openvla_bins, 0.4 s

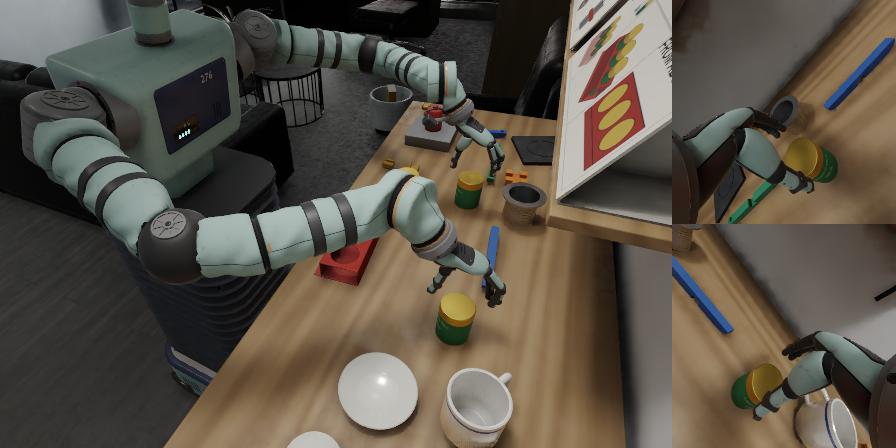R 197 108 627, 6 75 66, 97 12 -22, 76, tips 12 -5 105, 18 82 106, 3 85 105. L 306 -126 886, 5 75 66, -91 -24 34, 72, tips 13 3 105, 18 -82 105, 3 -81 105. Base. Camera 606, -5 -75 -66

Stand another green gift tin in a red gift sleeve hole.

128 149 145 128 128 128 217 128 128 128 128 125 128 128 124 128 126 148 146 128 130 128 189 128 123 129 128 132 128 128 130 128 128 128 128
